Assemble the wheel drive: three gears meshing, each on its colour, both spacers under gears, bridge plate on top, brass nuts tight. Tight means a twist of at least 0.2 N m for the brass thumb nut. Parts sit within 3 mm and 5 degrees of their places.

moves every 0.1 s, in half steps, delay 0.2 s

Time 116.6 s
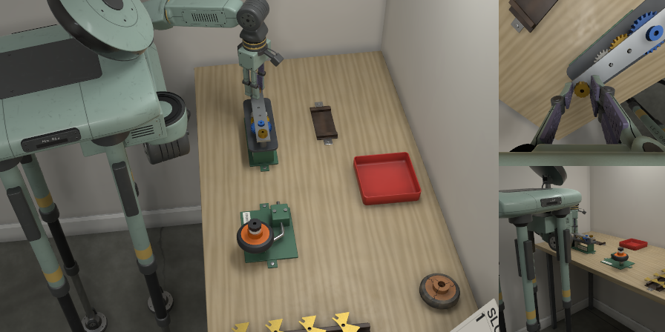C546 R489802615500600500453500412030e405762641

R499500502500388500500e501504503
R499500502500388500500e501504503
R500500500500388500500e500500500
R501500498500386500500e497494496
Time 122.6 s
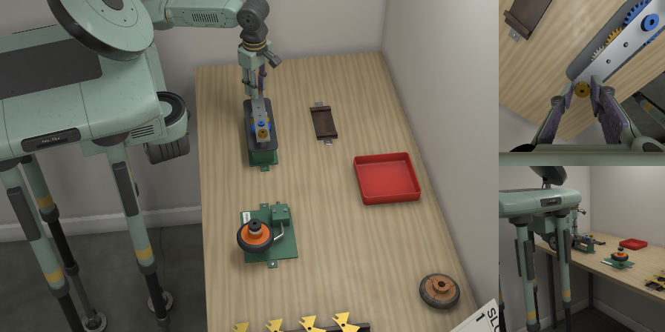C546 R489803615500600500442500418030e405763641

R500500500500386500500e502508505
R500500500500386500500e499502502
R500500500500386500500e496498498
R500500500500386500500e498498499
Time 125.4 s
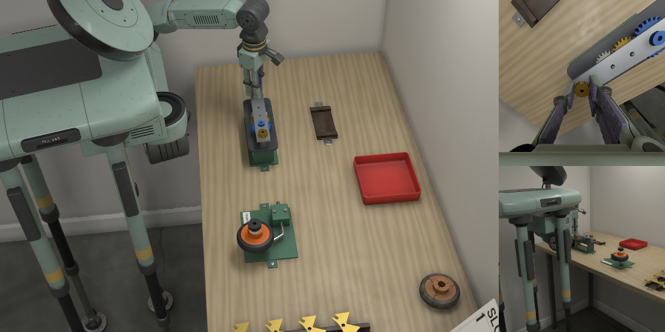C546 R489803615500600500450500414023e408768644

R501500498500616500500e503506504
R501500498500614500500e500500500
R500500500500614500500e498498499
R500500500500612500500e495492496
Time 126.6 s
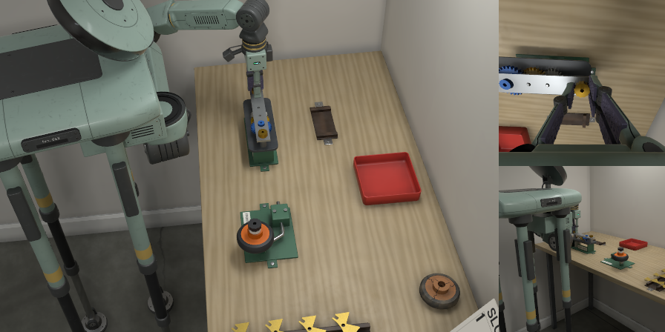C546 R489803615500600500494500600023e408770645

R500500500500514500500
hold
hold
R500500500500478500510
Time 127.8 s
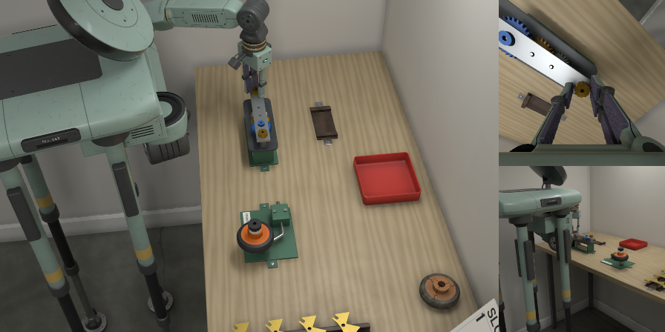C546 R489803615500600500428500569030e405763641

R500500500500392500500e495494496
R500500500500394500500e497494496
R500500500500394500500e499504502
R500500500500394500500e501504503
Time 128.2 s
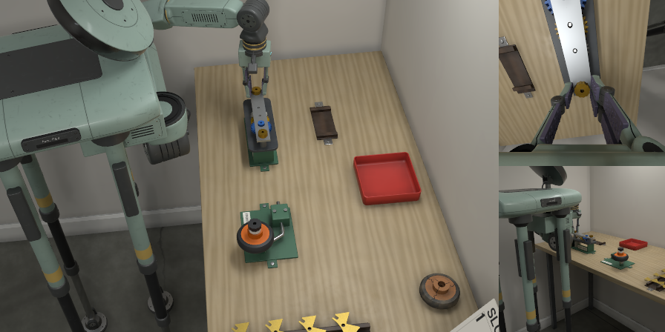C546 R489803615500600500400500499030e405762640

R502500501500396500500e499502502
R500500500500396500500e498498499
R500500500500394500500e499504502
R500500500500394500500e501504503
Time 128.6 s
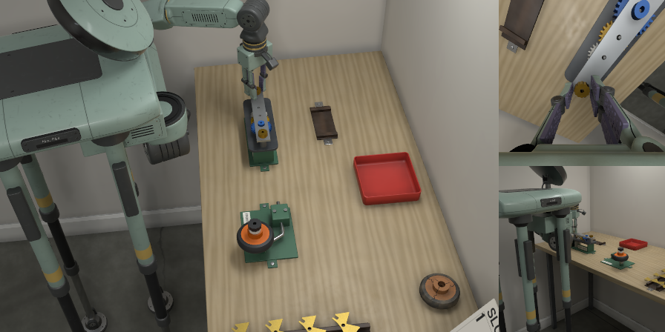C546 R489803615500600500423500436030e405762640

R500500500500394500500e500500500
R499500502500392500500e498498499
R499500502500396500500e499504502
R500500500500396500500e501506503
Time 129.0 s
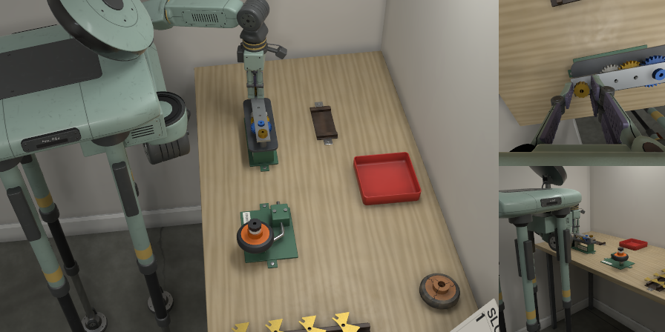C546 R489803615500600500500500400030e405762641

R500500500500392500500e500500500
R500500500500394500500e499496497
R500500500500396500500e502502501
R500500500500394500500e503506504
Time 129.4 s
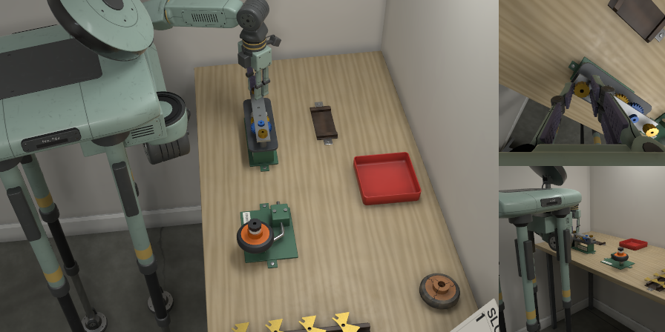C546 R489803615500600500570500428030e405762641

R500500500500396500500e500500500
R498500499500394500500e499496497
R498500499500396500500e501504503
R500500500500412500500e500500500
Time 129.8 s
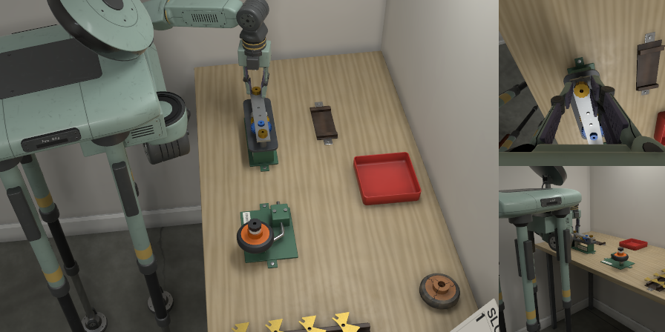C546 R489803615500600500600500497030e405763641

R500500500500440500484e500500500
R500500500500488500500
R500500500500536500500
R502500501500574500500e515528516
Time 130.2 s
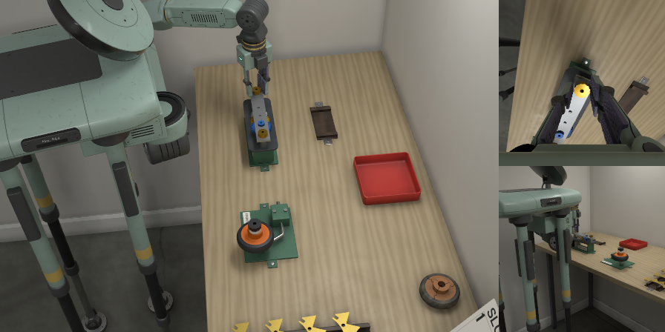C546 R489803615500600500588500548029e405763641

R502500501500598500500e512522512
R502500501500608500500e506510505
R502500501500608500500e498498499
R500500500500608500500e499494497
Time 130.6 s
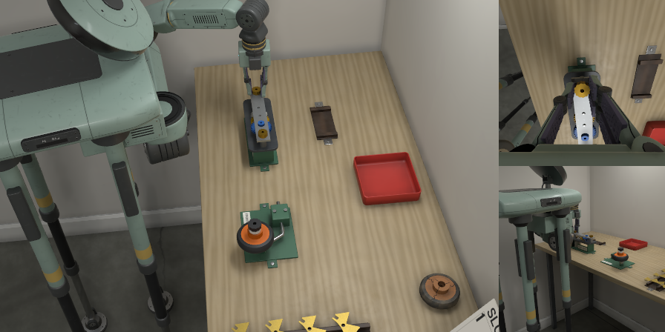C546 R489803615500600500600500494024e407767643

R500500500500610500500e502500501
R500500500500610500500e504504502
R500500500500608500500e501498498
R500500500500608500500e504504502
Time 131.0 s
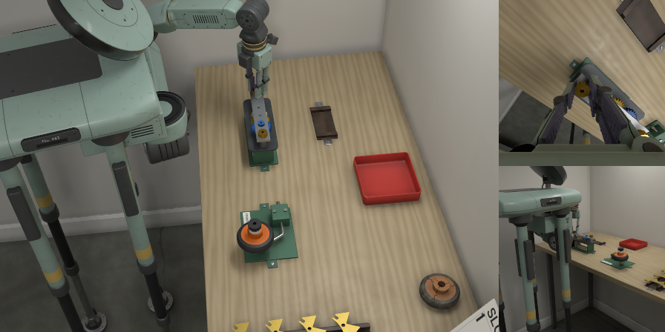C546 R489803615500600500566500425024e407767644

R500500500500610500500e505508504
R501500498500610500500e504502502
R501500498500610500500e499494497
R500500500500608500500e500500500
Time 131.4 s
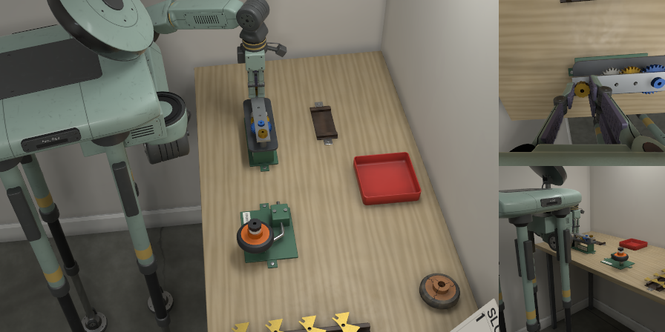C546 R489803615500600500492500400024e408768644

R500500500500608500500e501504503
R500500500500608500500e498498499
R500500500500608500500e496496498
R500500500500606500500e502502501
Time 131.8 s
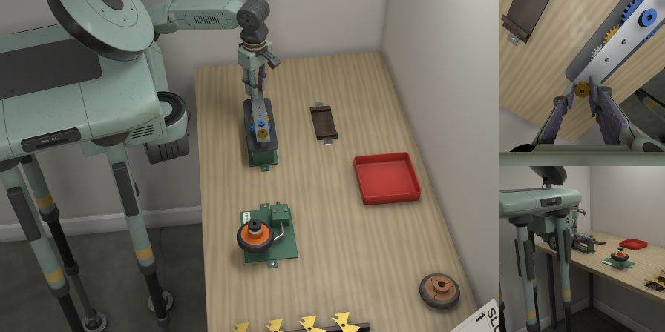C546 R489803615500600500423500436024e408768644

R500500500500608500500e501504503
R500500500500610500500e498498499
R500500500500608500500e495496497
R500500500500610500500e498500499
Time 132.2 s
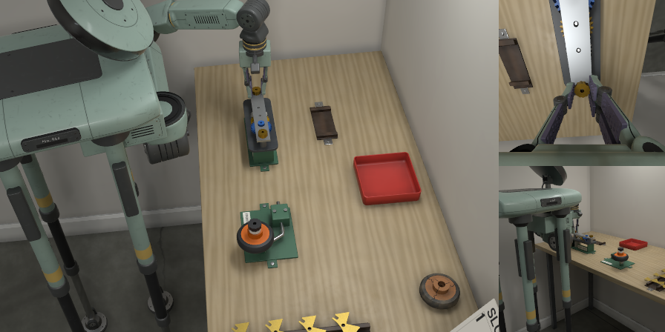C546 R489803615500600500400500509024e408768644

R500500500500610500500e501504503
R500500500500612500500e497500501
R500500500500606500500e503506504
R500500500500588500500e500500500
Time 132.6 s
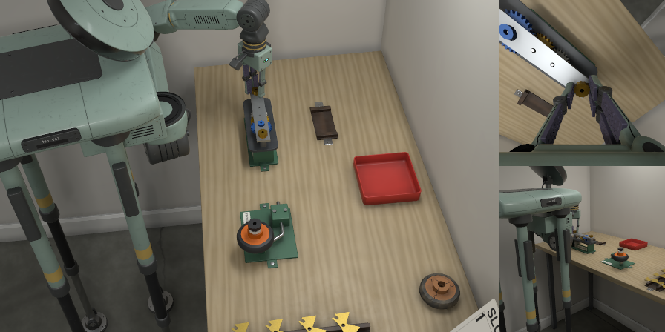C546 R489803615500600500437500577024e408768644

R500500500500566500500e501504503
R500500500500536500500
hold
hold
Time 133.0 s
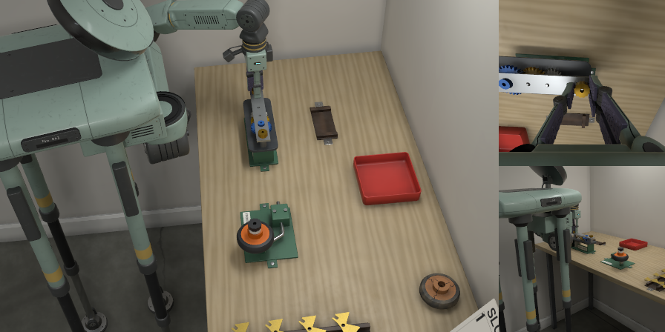C546 R489803615500600500489500599024e408768644

hold
R500498500500516500500
R500498500500528500500
R500498500501532498500
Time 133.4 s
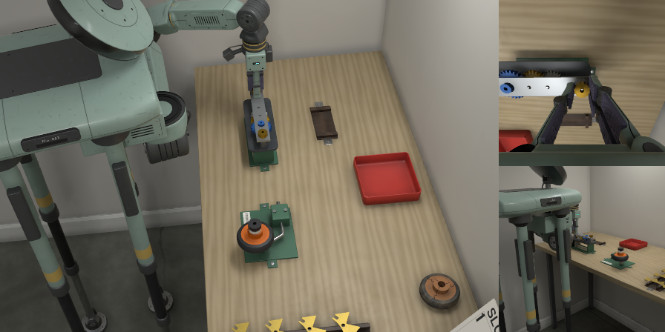C546 R489803615500600500492500600024e409769645

R500498500501530498500
R502498501500522500500
R502498501500514500500
hold
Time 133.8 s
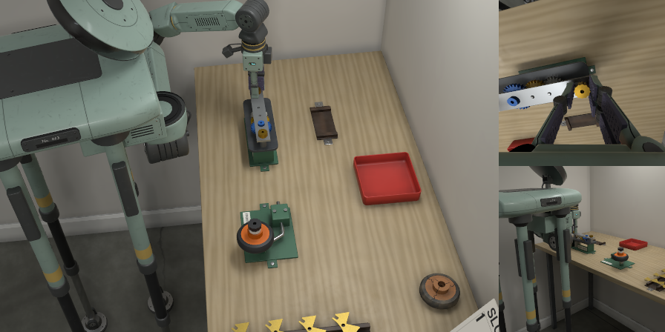C546 R489803615500600500513500599024e410773646

hold
R502498501500502500510
R502498501500502500509
hold
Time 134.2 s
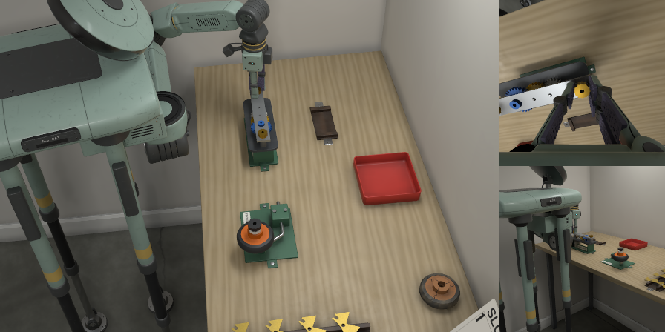C546 R489803615500600500517500598024e411774647

hold
hold
R498488499e495488496
R498472499500500500540e497478492
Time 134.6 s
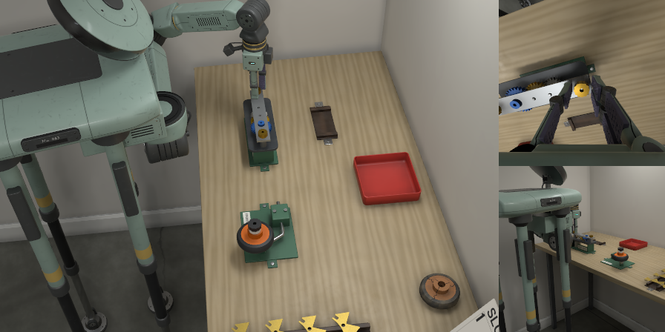C546 R489803615500600500518500598033e411774647

R498446499502500496540
R499428497506500492540
R495428496514500484540
R493440492519500478535
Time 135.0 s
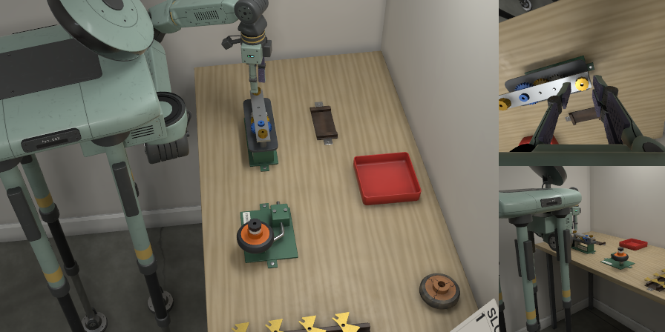C546 R489795615502600501518499598041e411771646

R490454493523498475500e466480484
R491464491523498475500e463486485
R491468491523500475500e464494487
R493468492523500475500
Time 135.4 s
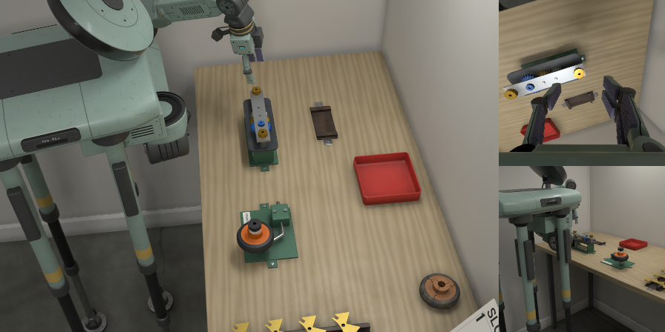C546 R487783613517597516516482597075e407765643

R492470494520500476500
R492472494519500478500
R494476495518500482500
R495480496514500484500
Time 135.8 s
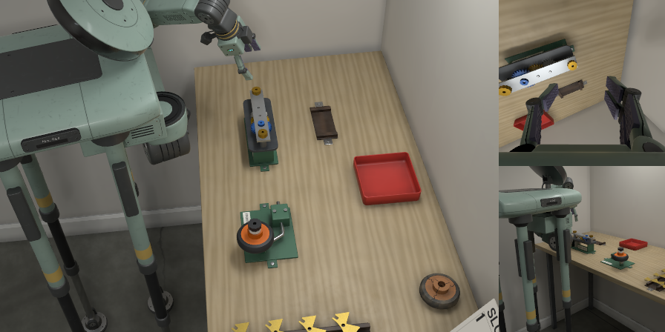C546 R486777612532590529512466593080e401764640

R497488496
hold
R500500500500500500500
hold
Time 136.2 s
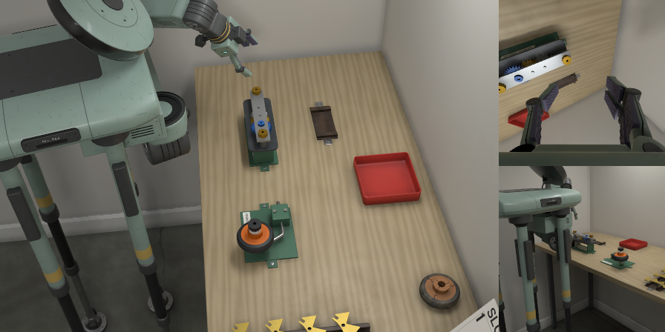C546 R485772611542583538507456589080e398764639

hold
hold
hold
hold
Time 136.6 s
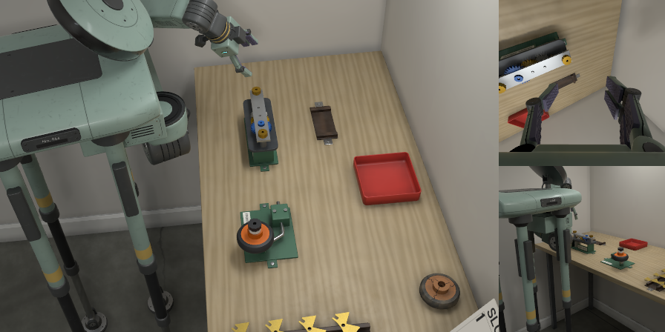C546 R485772611542583538507455589080e398764639

hold
hold
hold
hold
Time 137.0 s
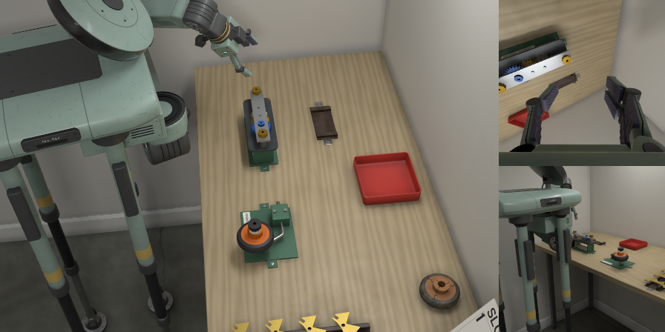C546 R485772611542583538507456589080e398764639

done
